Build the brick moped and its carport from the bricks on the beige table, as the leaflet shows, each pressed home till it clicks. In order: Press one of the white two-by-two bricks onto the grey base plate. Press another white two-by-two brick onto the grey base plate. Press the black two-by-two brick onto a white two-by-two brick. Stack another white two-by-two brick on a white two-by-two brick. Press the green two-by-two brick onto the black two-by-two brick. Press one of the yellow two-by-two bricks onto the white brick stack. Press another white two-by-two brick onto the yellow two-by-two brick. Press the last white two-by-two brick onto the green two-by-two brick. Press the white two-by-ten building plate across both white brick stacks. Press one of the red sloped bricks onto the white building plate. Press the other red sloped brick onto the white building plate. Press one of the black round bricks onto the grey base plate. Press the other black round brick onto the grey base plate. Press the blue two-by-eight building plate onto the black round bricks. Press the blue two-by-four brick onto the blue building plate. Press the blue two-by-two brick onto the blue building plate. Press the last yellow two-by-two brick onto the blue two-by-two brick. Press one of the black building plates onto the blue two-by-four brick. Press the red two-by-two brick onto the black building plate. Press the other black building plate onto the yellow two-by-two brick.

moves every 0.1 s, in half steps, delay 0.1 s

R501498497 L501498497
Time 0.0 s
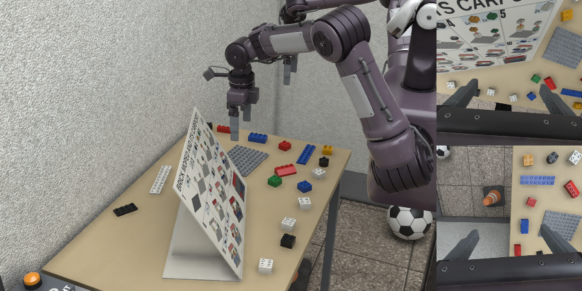C529 R560670672500600500470500405110e630590642 L515667570500600500530500595110e561579502

R503494496 L501496497
R503486496e494490501 L503488496e498492505
R503476496e494478501 L503476496e497478504
R501466497e494466501 L503464496e495468504
R503456496e493460499 L503456496e498464505
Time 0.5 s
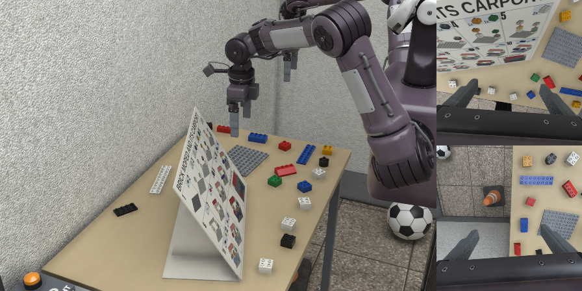C529 R560665672500600500470500405110e630586642 L515662570500600500530500595110e562575502

R503448496e492456497 L501450497e501460506
R501450497e492456497 L501450497e501460506
R501456497e493460499 L501456497e498462505
R501458497e494462501 L501460497e496464506
R501458497e494460501 L501460497e496462506
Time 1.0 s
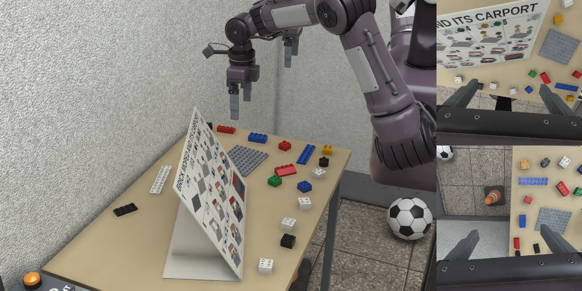C529 R560653672500600500470500405110e630574642 L515649570500600500530500595110e562563502

R503456496e494460501 L503458496e498460505
R503456496e494460501 L503456496e498462505
R503458496e494460501 L503458496e495464504
R501460497e494460501 L503460496e495464504
R501458497e492460502 L501460497e498462505
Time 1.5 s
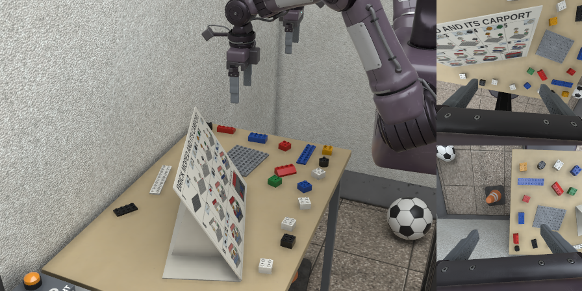C529 R560641672500600500470500405110e630562642 L515638570500600500530500595110e562552502

R501458497e494460501 L501458497e498462505
R503460496e494460501 L503460496e496462506
R503458496e494460501 L503458496e496462506
R503458496e494460501 L503458496e496462506
R503456496e494460501 L501458497e498462505
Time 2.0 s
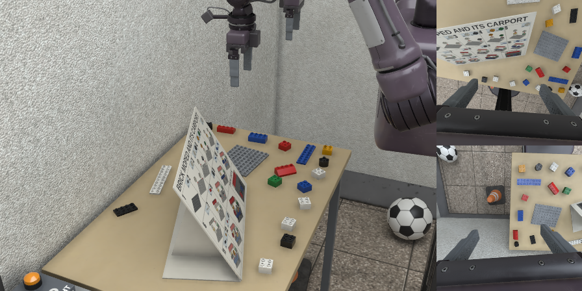C529 R560630672500600500470500405110e630551642 L515626570500600500530500595110e562540502

R503456496e492460502 L501458497e498462505
R501462497e492462502 L503462496e494464505
R501472497e494466505 L503472496e492466506
R503484496e494480505 L500484496e494480505
L501494497
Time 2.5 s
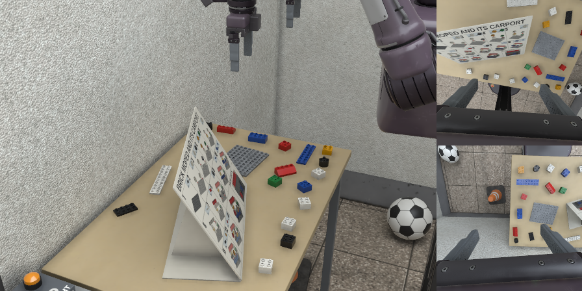C529 R560622672500600500470500405110e630542643 L515618570500600500530500595110e561531502

hold
hold
hold
hold
B502504507
B505512523
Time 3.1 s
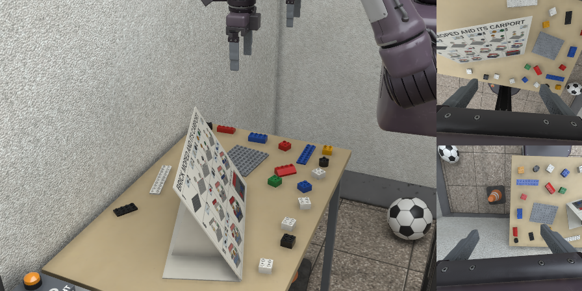C529 R560622672500600500470500405110e629542642 L515618570500600500530500595110e561531501

B509522540
B512529553
B514534561
B514535563
B512532557
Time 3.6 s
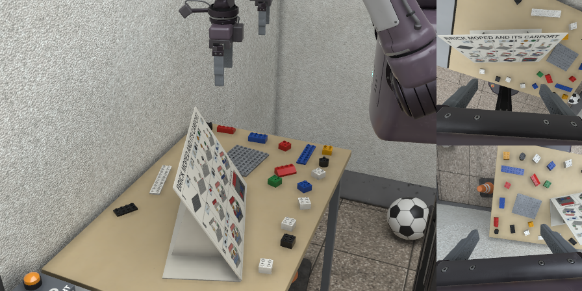C529 R525622644501600500488500401110e596542626 L499618536501600500512500599110e558531474

B509525546
B506515530
B502506512
R504502514
hold
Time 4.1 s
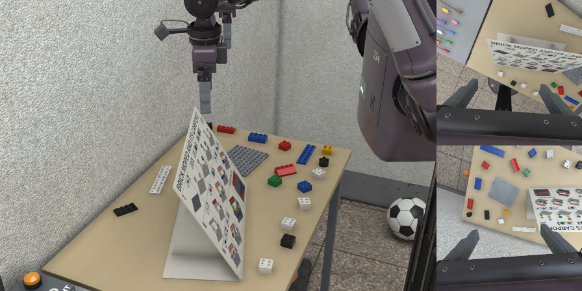C529 R507621622500600500500500400110e583542617 L494618511500600500500500600110e560531462

hold
hold
hold
hold
hold
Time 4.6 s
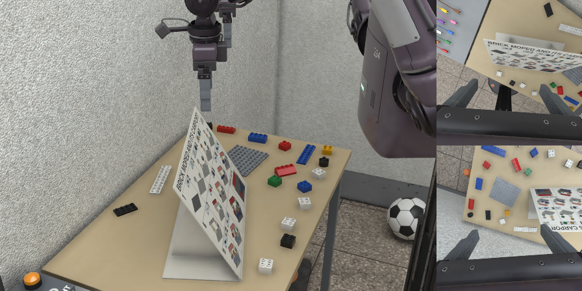C529 R506622623500600500500500400110e582542616 L494618512500600500500500600110e559531461

hold
hold
hold
R504500497
R508502503
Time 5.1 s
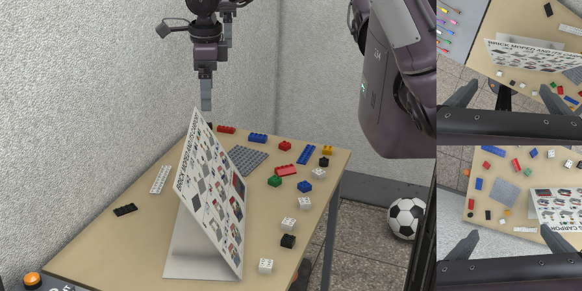C529 R507622624500600500499500400110e583542617 L494618513500600500501500600110e559531462

R518508514502502500500
R526516527
R534524538
R540532543502500500500
R547540544
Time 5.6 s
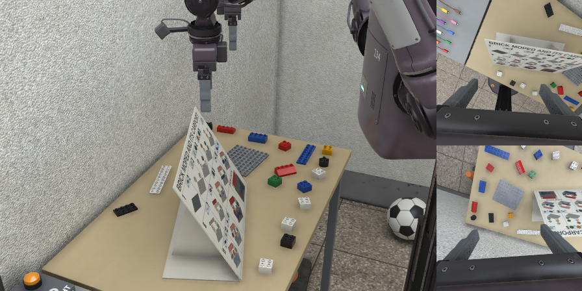C529 R511626630500600500499500400110e586544620 L494618512500600500500500600110e559531462

R552550541502500498500
R559562534
R565572527499498496500
R565582517497492494500e527546531
R565594503497488494500e525554533
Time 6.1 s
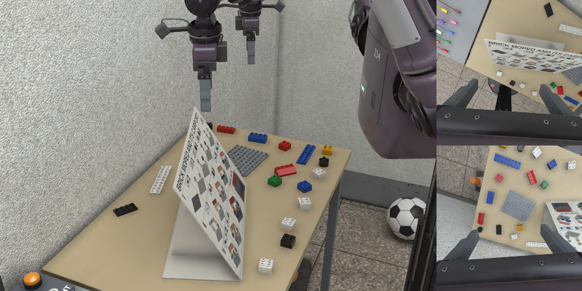C529 R528644641503600500500500400110e598555629 L494618513500600500500500600110e559531462

R563600485495486495500e523562533
R558604465493482493500e517568532
R551606448491476493500e509576531
R545604431491470495500e502578528
R538598414492466497500e495580523
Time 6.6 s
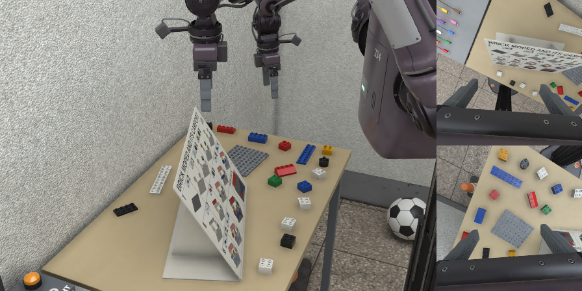C529 R543673633509599494518493402110e604573638 L494618513500600500500500600110e559531462

R532590400490462497500e484580518
R527578391490458499500e476578514
R522566388490454501500e469574510
R520556386492450503500e460568506
R519544390493450505500
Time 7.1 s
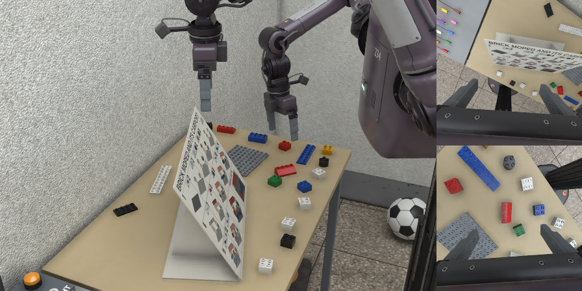C529 R550696605513599490555484418110e597593641 L494618513500600500500500600110e559531462

R521534394495450507500
R520524402497448508500e447544495
R520516412497448508500e442532490
R519508419499446510500e438526489
R523504434501452510500e443518486
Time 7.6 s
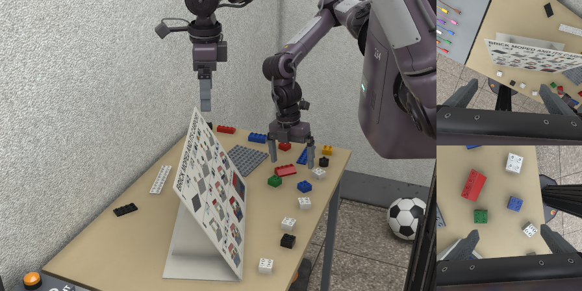C529 R554704579511599492588487455110e583605639 L494618513500600500500500600110e559531462

R521500449501458508500e452512487
R520498459501460508500e456506486
R518496469503464508500e458502488
R515496476503470508500e464502487
R514496482503474508500e470498488
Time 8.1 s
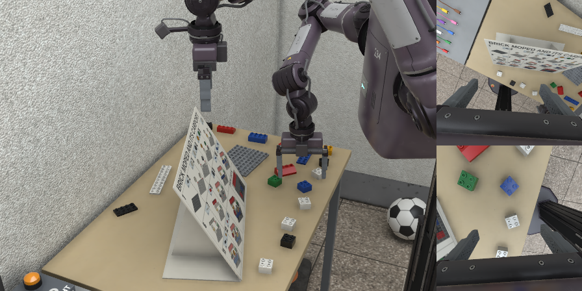C529 R559703567504600498600496491110e571606635 L494618513500600500500500600110e559531462

R510496488503478506500e477496491
R509494491503484504500e480498491
R507496493502490502500e485498494
R503498495500494502500e493496497
hold
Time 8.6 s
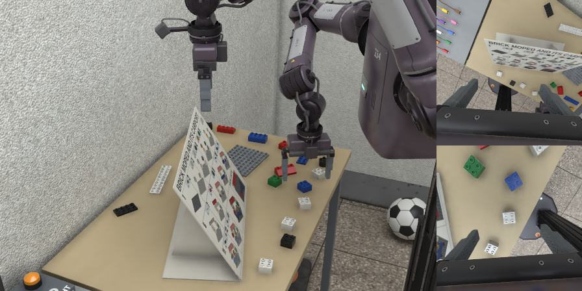C529 R561703565500600500600500508110e566606633 L494618513500600500500500600110e559531462

hold
hold
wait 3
R503498495
R505498495
hold
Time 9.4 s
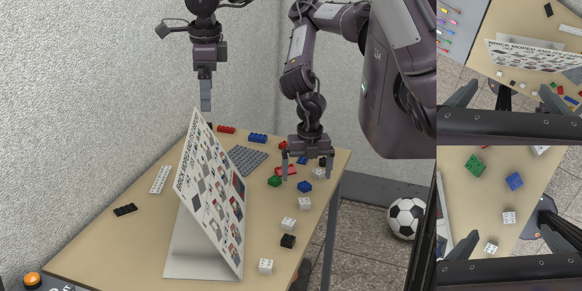C529 R561703565500600500600500508110e566606633 L494618513500600500500500600110e559531462

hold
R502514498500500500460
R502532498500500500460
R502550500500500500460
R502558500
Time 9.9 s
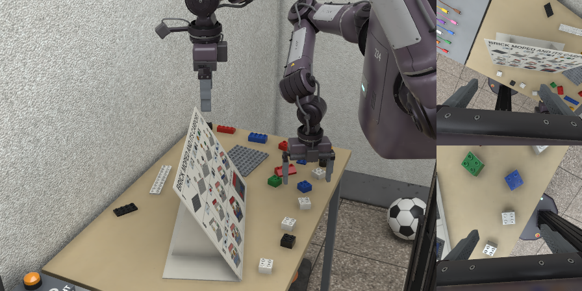C529 R561708564500600500600500508108e565608632 L494618513500600500500500600110e559531462

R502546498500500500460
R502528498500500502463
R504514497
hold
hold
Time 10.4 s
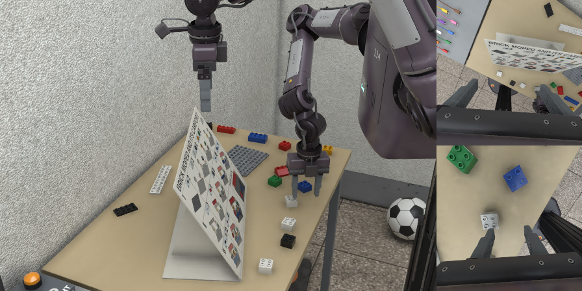C529 R561717564500600500600500508049e565612631 L494618513500600500500500600110e559531462

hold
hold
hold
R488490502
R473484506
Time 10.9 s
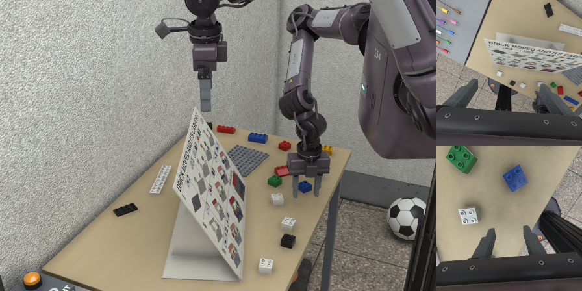C529 R561717564500600500600500508049e565611631 L494618513500600500500500600110e559531462

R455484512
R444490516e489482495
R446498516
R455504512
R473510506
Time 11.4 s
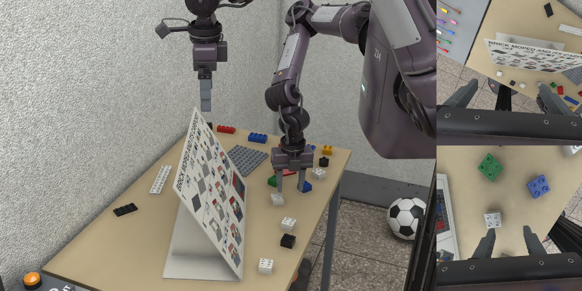C529 R547715569500600500600500508049e563608631 L494618513500600500500500600110e559531462

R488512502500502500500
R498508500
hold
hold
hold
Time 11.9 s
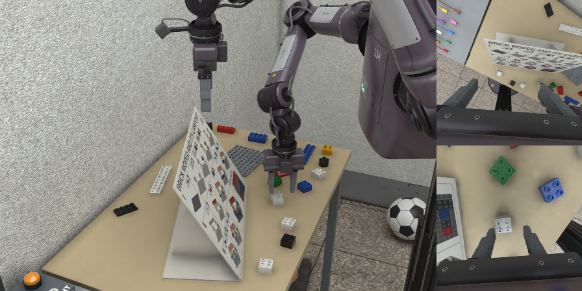C529 R545717569500600500600500507049e563608631 L494618513500600500500500600110e559531462

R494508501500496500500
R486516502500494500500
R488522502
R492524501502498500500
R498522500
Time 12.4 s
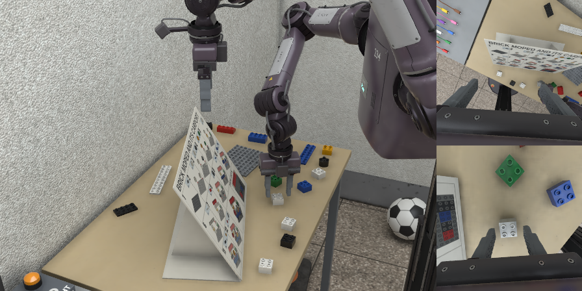C529 R542722570500600500599499510049e561610629 L494618513500600500500500600110e559531462

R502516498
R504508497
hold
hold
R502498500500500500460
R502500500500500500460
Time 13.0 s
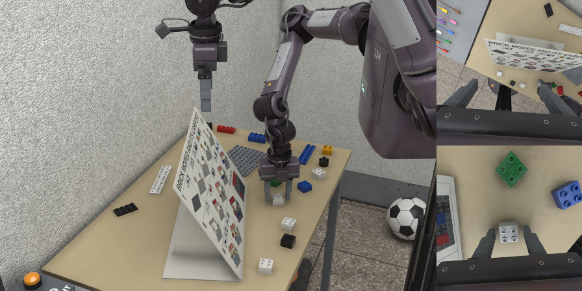C529 R542724570501600500599499511049e560611629 L494618513500600500500500600110e559531462

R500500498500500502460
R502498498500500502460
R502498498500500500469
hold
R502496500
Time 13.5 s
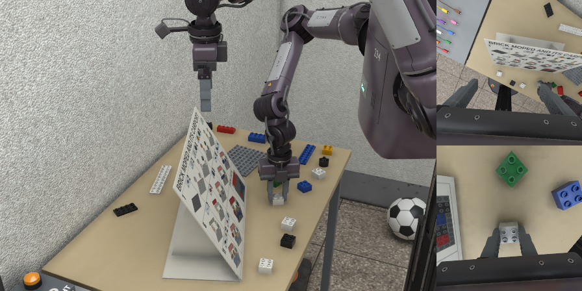C529 R542724570500600500599500510030e560612629 L494618513500600500500500600110e559531462

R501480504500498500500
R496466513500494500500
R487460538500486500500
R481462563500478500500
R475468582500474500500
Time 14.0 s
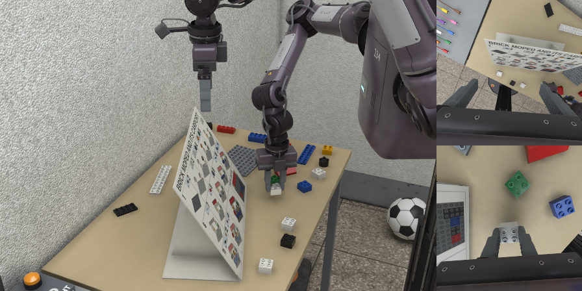C529 R539716579500600500598500521030e568606634 L494618513500600500500500600110e559531462

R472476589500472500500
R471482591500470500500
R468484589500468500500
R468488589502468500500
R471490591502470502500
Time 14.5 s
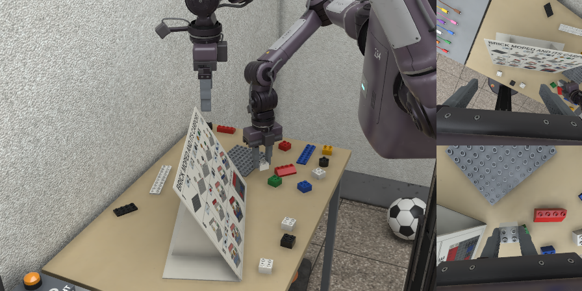C529 R530712604501600500588500548030e581600639 L494618513500600500500500600110e559531462

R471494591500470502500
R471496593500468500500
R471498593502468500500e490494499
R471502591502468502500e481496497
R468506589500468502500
